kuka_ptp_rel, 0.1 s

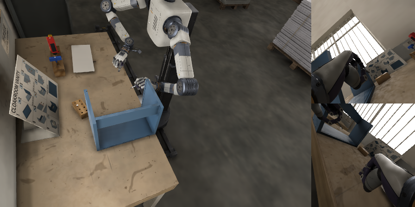R joints 66 29 -126 122 -32 -59 103, 370 39 915, 32 34 -88, 62 63 47, 0, tips 21 44 80, 17 46 124, 6 44 74, -10 40 66, -22 39 60. L joints 25 68 -113 117 -96 -102 130, 328 284 981, 94 -5 -34, -34 4 -94, 0, tips 17 -37 105, 19 -54 108, 6 -45 63, -10 -43 56, -22 -42 51. Torso joints 816. Base. Camera 667 1101 1888, -35 -54 -76, -92 37 16

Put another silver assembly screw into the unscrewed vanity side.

R: PTP_REL {A1 0.06, A2 0.02, A3 0.01, A4 0.06, A5 0.06, A6 0.01, A7 -0.02}
L: PTP_REL {A1 -4.82, A2 -3.08, A3 3.53, A4 -5.39, A5 -2.81, A6 -3.04, A7 1.04}
